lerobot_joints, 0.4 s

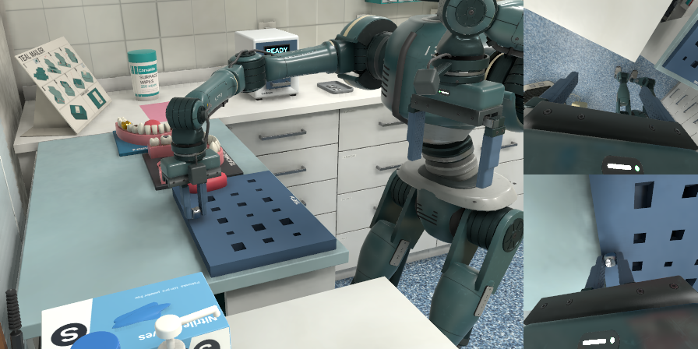R joints 86 18 -90 58 -92 87 134, 591 -124 46, 0 0 -100, -100 6 0, 22. L joints 122 67 -98 108 -71 107 -138, 391 329 251, 0 0 -100, 0 -100 0, 110. Torso joints 418. Base. Camera 953 765 530, -47 -79 -40, -85 52 -3
{"right_j1.pos": 85.9, "right_j2.pos": 17.9, "right_j3.pos": -90.1, "right_j4.pos": 58.4, "right_j5.pos": -92.5, "right_j6.pos": 86.6, "right_j7.pos": 134.1, "right_grip.pos": 20, "left_j1.pos": 122.5, "left_j2.pos": 67.2, "left_j3.pos": -97.9, "left_j4.pos": 107.7, "left_j5.pos": -71.0, "left_j6.pos": 107.0, "left_j7.pos": -137.5, "left_grip.pos": 100, "t1.pos": 418.1, "forward.pos": 0.0, "left.pos": 0.0, "turn_left.pos": 0.0}

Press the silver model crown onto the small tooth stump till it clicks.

{"right_j1.pos": 91.1, "right_j2.pos": 22.0, "right_j3.pos": -88.1, "right_j4.pos": 63.4, "right_j5.pos": -90.0, "right_j6.pos": 92.3, "right_j7.pos": 132.1, "right_grip.pos": 0, "left_j1.pos": 122.5, "left_j2.pos": 67.2, "left_j3.pos": -97.9, "left_j4.pos": 107.7, "left_j5.pos": -70.9, "left_j6.pos": 107.0, "left_j7.pos": -137.4, "left_grip.pos": 100, "t1.pos": 418.1, "forward.pos": 0.0, "left.pos": 0.0, "turn_left.pos": 0.0}
